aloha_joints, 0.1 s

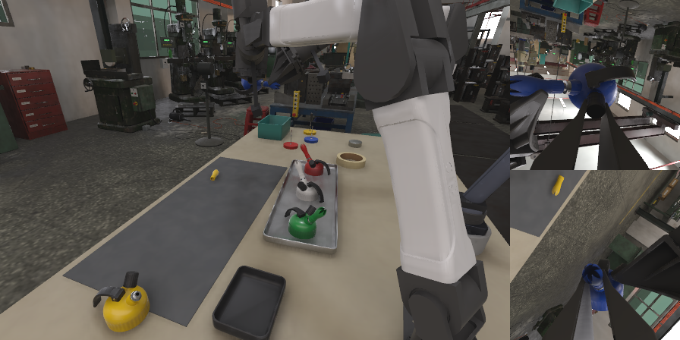R joints 23 2 87 35 90 48, 469 -92 276, 77 33 -55, 12 77 63, 16. L joints 30 25 68 13 59 -11, 522 -63 289, 45 -86 -23, 89 46 4, 18. Camera 178 583 363, 41 -81 -43, -89 -46 1
[0.529, 0.432, 1.185, 0.228, 1.031, -0.187, 0.24, 0.396, 0.028, 1.511, 0.617, 1.565, 0.844, 0.21]

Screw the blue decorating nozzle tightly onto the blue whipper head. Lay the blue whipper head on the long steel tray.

[0.526, 0.432, 1.185, 0.228, 1.033, -0.187, 0.10, 0.384, 0.013, 1.552, 0.564, 1.534, 0.866, 0.07]
